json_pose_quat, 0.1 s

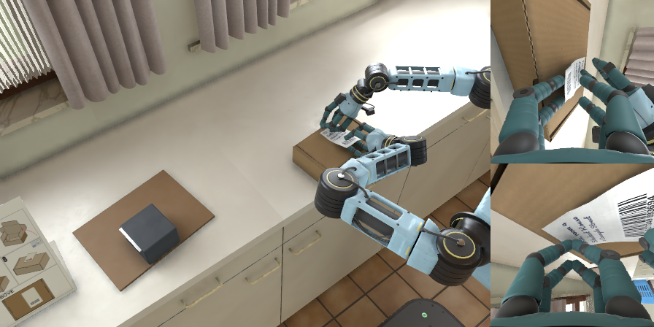R 638 43 100, 29 49 -82, -86 51 0, 0, tips 18 -5 130, 19 5 130, -19 5 131, -19 -5 131. L 540 26 103, 87 7 -49, 49 4 87, 19, tips 18 18 131, 19 -18 131, -19 -20 132, -19 18 131. Base. Camera -76 809 1119, 55 -34 -76, -57 -82 -5
{"right": {"position": [0.638, 0.043, 0.100], "rotation": [0.259, -0.472, 0.829, 0.149], "gripper": 0.000, "thumb": [0.018, -0.005, 0.130], "index": [0.019, 0.005, 0.130], "middle": [-0.019, 0.005, 0.131], "ring": [-0.019, -0.005, 0.131]}, "left": {"position": [0.540, 0.026, 0.103], "rotation": [0.342, 0.587, 0.635, 0.368], "gripper": 0.019, "thumb": [0.018, 0.018, 0.131], "index": [0.019, -0.018, 0.131], "middle": [-0.019, -0.020, 0.132], "ring": [-0.019, 0.018, 0.131]}, "base": [0.000, 0.000, 0.000]}

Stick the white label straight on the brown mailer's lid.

{"right": {"position": [0.638, 0.043, 0.094], "rotation": [0.260, -0.473, 0.829, 0.148], "thumb": [0.018, 0.006, 0.125], "index": [0.019, -0.013, 0.120], "middle": [-0.019, -0.015, 0.120], "ring": [-0.019, 0.015, 0.120]}, "left": {"position": [0.530, 0.025, 0.104], "rotation": [0.342, 0.590, 0.633, 0.367], "middle": [-0.019, -0.023, 0.132]}}
